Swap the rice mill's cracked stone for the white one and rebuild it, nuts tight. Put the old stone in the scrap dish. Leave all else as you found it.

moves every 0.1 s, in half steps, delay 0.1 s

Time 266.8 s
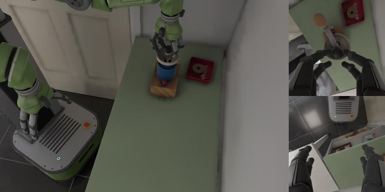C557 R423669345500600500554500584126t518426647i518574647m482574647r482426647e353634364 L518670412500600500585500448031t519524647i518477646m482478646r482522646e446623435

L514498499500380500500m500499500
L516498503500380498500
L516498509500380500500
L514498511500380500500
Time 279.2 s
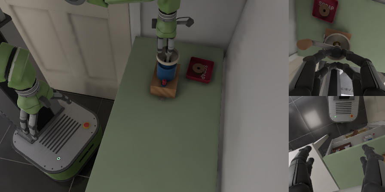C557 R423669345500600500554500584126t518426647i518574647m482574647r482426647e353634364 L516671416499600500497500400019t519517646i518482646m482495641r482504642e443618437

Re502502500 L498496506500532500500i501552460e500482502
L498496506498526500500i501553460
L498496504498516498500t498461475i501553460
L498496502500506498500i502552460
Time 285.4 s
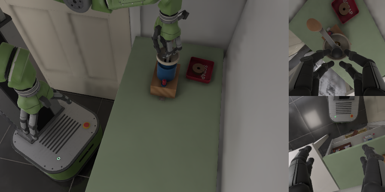C557 R423669345500600500554500584126t518426647i518574647m482574647r482426647e353635364 L517670413500600500559500419033t519526647i518477647m482486647r482514647e445625435

Lt500497500i500503500m500502500r500498500
Lt500499501i500498501
Lt500486495i500520492m500517492r500483492
L498498500500502500500t500471485i500540476m500537474r500463474
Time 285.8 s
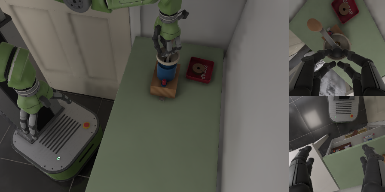C557 R422669345500600500554500584126t518426647i518574647m482574647r482426647e353635364 L517670413500600500559500419025t519521647i518480646m482491646r482509646e445625435

L496498502500508500500t500463476i500550463m500544460r500456460
L496496502500518500500t499464478i500548464m500543462r500457462
L496494504500526500500t499464478i500549464m500543462r500457462
L494494506500532498500
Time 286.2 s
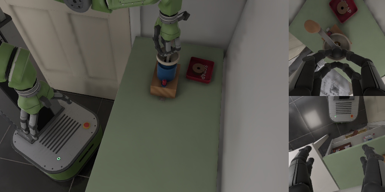C557 R423669345500600500554500584126t518426647i518574647m482574647r482426647e353635364 L517671414500600500552500414019t519518645i518482645m482496643r482504643e445625436

L494494506500532498500
L496494504500526498500
L496494504500516500500
L498494502
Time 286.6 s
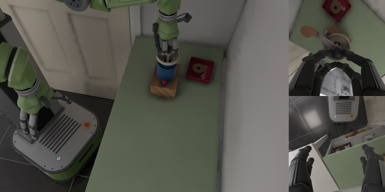C557 R423669344500600500554500584126t518426647i518574647m482574647r482426647e353635364 L516671415500600500534500406020t520518645i518483645m482496643r482504643e444624436

hold
hold
L496494502500510498500
L496494504500520498500
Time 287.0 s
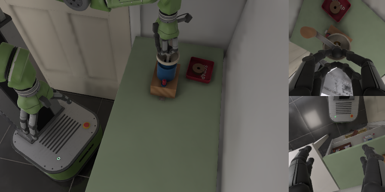C557 R423669345500600500554500584126t518426647i518574647m482574647r482426647e353635364 L516671415500600500533500406020t520518645i518483645m482496643r482504643e444623436

L496494506500530498500
L496494506500536498500
L494494504500532500500
L490494504500526500500
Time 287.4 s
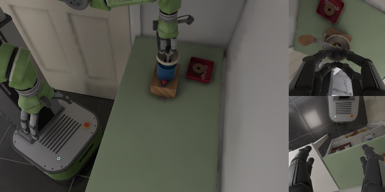C557 R423669345500600500554500584126t518426647i518574647m482574647r482426647e353635364 L517671416500600500513500401018t520518645i518483645m482496643r482504643e443623437

L490494502500516500500
hold
hold
L494496500500500500500
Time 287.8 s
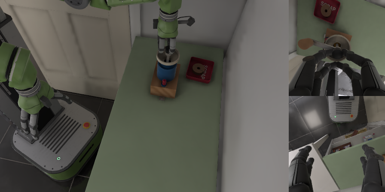C557 R423669345500600500554500584126t518426647i518574647m482574647r482426647e353635364 L517671416500600500504500400018t520518645i518484645m482496643r482504643e443622437

hold
Li501547464
Li501547464
Lt498469483i501543472m500539470r500461470
L490496500t499486494i501520491m500519490r500481490
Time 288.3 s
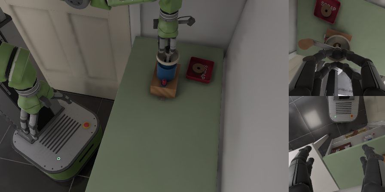C557 R423669345500600500554500584126t518426647i518574647m482574647r482426647e353635364 L517671416500600500505500400018t520518645i518484645m482496644r482504643e444622437

L488494499500504498500t500501500i500500501m500499500r500501500
L488494497t500501500i500499500m500498500r500502500
Lt500501500i500499500m500497500r500503500
Lt500501500i500500499
